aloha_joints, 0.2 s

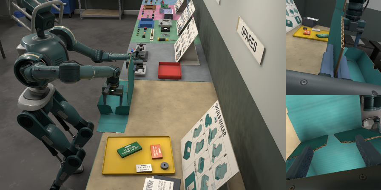R joints 111 33 -122 104 -73 68 -27, 430 -141 88, -7 0 -100, -100 0 7, 78. L joints 40 34 -31 75 -46 75 -82, 519 118 171, -2 -100 2, -100 2 -2, 3. Torso joints 350. Base. Camera 691 -1364 944, -6 84 -54, 100 7 0
[0.700, 0.593, -0.546, 1.306, -0.803, 1.310, -1.436, 0.02, 1.932, 0.570, -2.130, 1.822, -1.281, 1.193, -0.477, 0.71, 0.350, 0.000, 0.000, 0.000]

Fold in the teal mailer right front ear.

[0.712, 0.596, -0.555, 1.304, -0.819, 1.309, -1.430, 0.00, 1.926, 0.567, -2.153, 1.851, -1.358, 1.140, -0.426, 0.61, 0.349, 0.000, 0.000, 0.000]
